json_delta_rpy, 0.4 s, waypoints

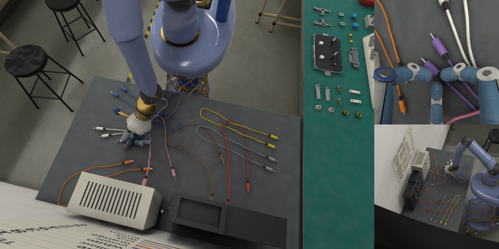R 511 -88 13, 45 -30 -84, -70 47 -54, 15, tips 0 -15 133, 13 8 133, -13 8 133. Base. Camera 727 165 809, -39 -7 -92, -22 98 2

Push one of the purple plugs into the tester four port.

{"arm": {"position": {"x": 0.4, "y": 0.0, "z": -9.6}, "rotation": {"roll": -0.1, "pitch": -0.2, "yaw": 0.0}, "thumb": {"thumb_x": 0.0, "thumb_y": -0.2, "thumb_z": -0.1}, "index": {"index_x": 0.6, "index_y": 0.3, "index_z": 0.1}, "middle": {"middle_x": 0.1, "middle_y": -0.6, "middle_z": -0.1}}, "base": {"forward": 0.1, "left": 0.0, "turn_left": 0.0}}
